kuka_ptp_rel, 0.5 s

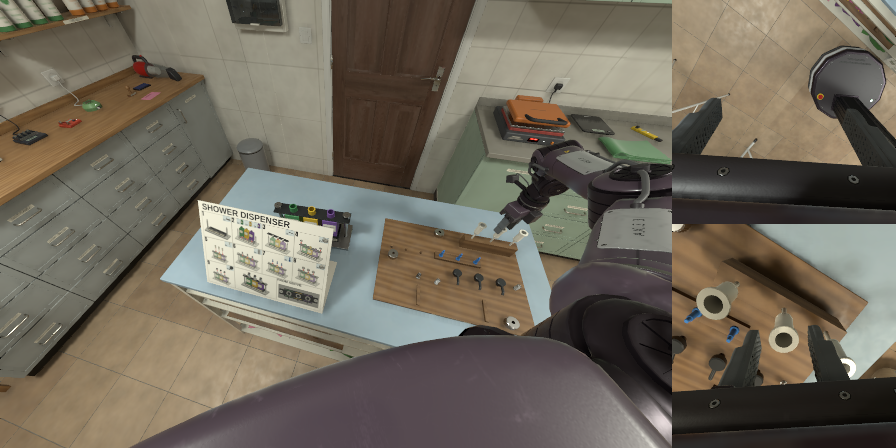R joints 83 67 -122 34 -64 29 62, 391 -705 143, 0 1 -100, 5 -100 0, 42. L joints 16 137 -17 111 -76 43 103, 326 482 458, 0 0 -100, 0 -100 0, 110. Torso joints 906. Base. Head -17 52. Camera 126 -24 750, 59 -18 -79, -30 -95 0

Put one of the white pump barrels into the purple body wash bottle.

R: PTP_REL {A1 -0.41, A2 -0.71, A3 -0.28, A4 -1.13, A5 -0.06, A6 0.88, A7 0.00}
R: GRIP(0.0)
L: PTP_REL {A1 -0.04, A2 0.00, A3 0.06, A4 0.00, A5 0.00, A6 0.01, A7 0.04}
